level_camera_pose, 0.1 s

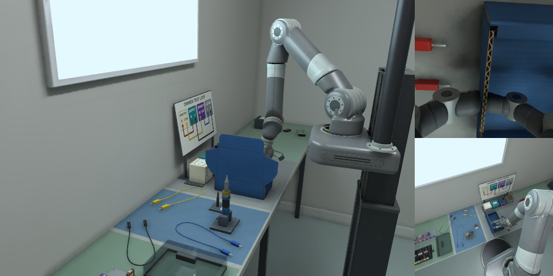R 234 665 1510, -26 96 5, -39 -5 -92, 0, tips 0 -13 157, 30 121 160, 0 7 159, -30 121 160. Base. Camera 1506, 1 30 95, 100 -2 0
R558666627474596505461495408000t500500500i500500500m500500500r500500500 B500500500

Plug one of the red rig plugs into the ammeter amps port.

R559666628t500521485i500492506m500468473r500492506
